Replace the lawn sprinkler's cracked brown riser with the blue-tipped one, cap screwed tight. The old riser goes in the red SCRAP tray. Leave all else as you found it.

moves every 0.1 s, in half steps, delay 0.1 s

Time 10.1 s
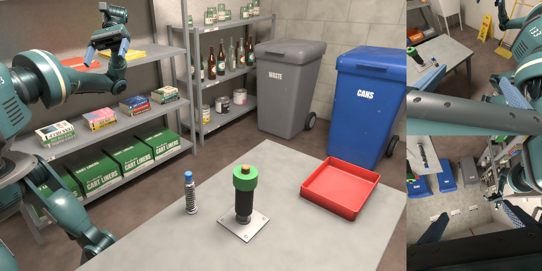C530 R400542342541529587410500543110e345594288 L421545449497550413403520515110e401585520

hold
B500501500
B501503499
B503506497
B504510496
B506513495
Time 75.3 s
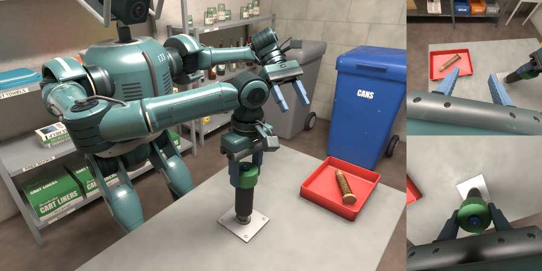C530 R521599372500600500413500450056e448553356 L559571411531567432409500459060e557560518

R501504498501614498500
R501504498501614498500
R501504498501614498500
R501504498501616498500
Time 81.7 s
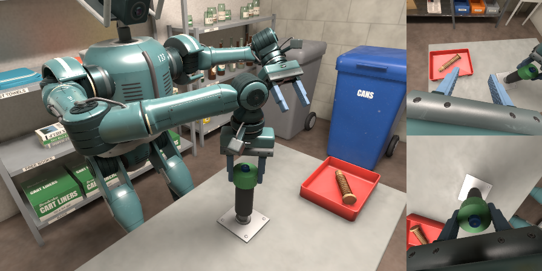C530 R521599372500600500403500524055e448554356 L559571411531567432409500459060e557560518

R500500500500614500500
R501500498500614500500
R501500498502616501500
R501500498500616500500
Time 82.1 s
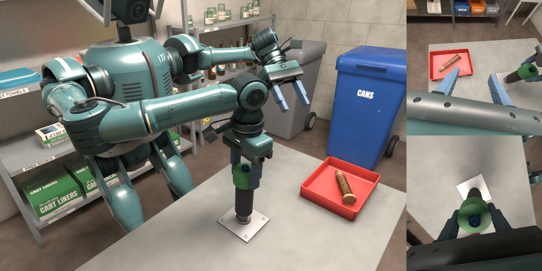C530 R521599372500600500452500588055e448554356 L559571411531567432409500459060e557560518

R501500498500616500500
R501500498501614498500
R501500498501614498500
R501500498501616498500
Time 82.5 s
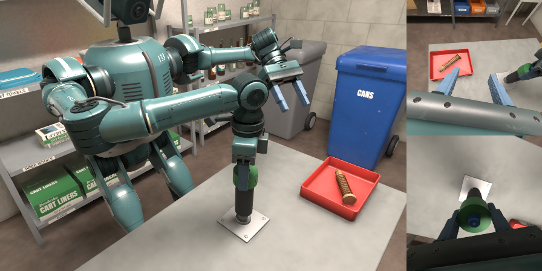C530 R521599372500600499533501594055e448554356 L559571411531567432409500459060e557560518

R501500498501616498500
R501500498501614498500
R503500497501614498500
R503500497501614498500
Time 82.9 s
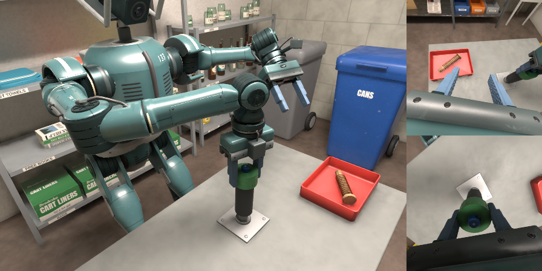C530 R521600372499600500592501539055e448554356 L559571411531567432409500459060e557560518

R501500498501616498500
R500500497501616498500
R500500497501614498500e497492497
R500500497501614498500
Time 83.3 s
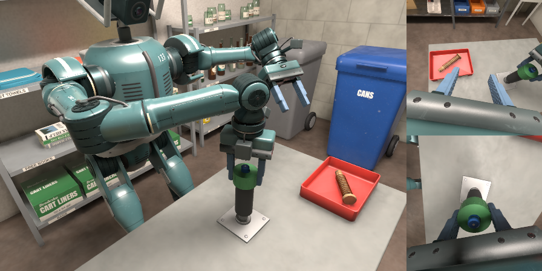C530 R521600372499600500591501458055e448554356 L559571411531567432409500459060e557560518

R500500497500608500500
R500500497498570499500
hold
hold
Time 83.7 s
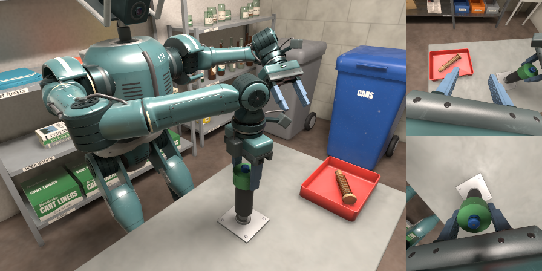C530 R521600372499600500550501413055e448552356 L559571411531567432409500459060e557560518

R500500497500500500500
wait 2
R500500497498458499514
R500500497498414499500
R500500500500394500500
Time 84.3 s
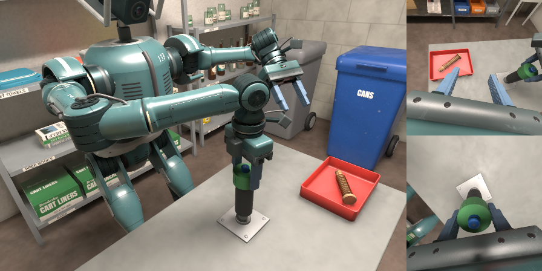C530 R521600372500600500558500418059e448552356 L559571411531567432409500459060e557560518

R499500502500394500500
R500500500500394500500
R500500500500394500500
R502500501500396500500
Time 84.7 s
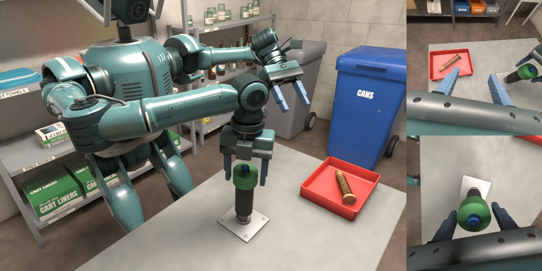C530 R521600372500600500598500482069e448553356 L559571411531567432409500459060e557560518

R502500501500394500500
R500500500500394500500
R500500500500394500500
R500500500500394500500
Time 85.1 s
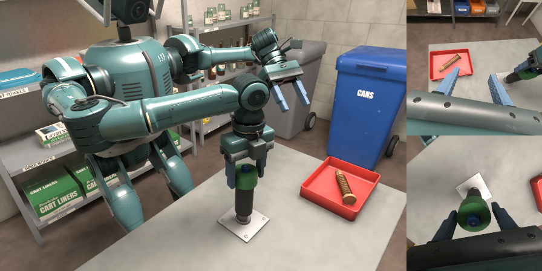C530 R521600372500600500583500555069e448553356 L559571411531567432409500459060e557560518

R500500500500394500500
R500500500500394500500
R500500500500394500500
R500500500500396500500
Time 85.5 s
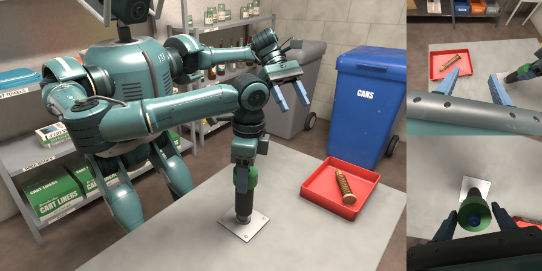C530 R521600372500600500521500598069e448553356 L559571411531567432409500459060e557560518

R500500500500396500500
R500500500498394499500
R500500500498394499500
R498500499500394500500
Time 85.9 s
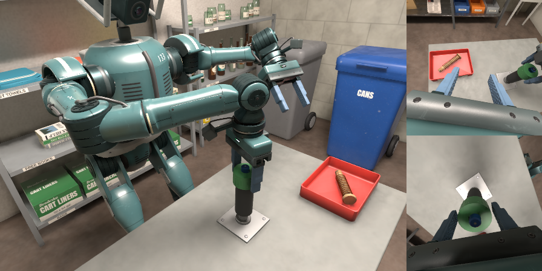C530 R521600372500600500447500585069e448554356 L559571411531567432409500459060e557560518

R500500500500394500500
R500500500500394500500
R500500500500396500500
R500500500500396500500
